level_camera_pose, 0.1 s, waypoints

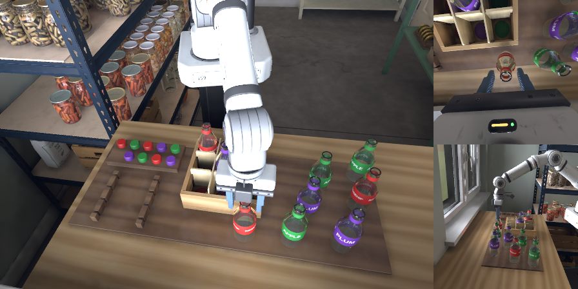R 32 550 335, 0 100 0, 98 0 -18, 50. Camera 702, -4 73 69, 100 5 0
R508637334500600500598500482050

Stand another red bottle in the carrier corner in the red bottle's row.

R508637334500600500598500482000
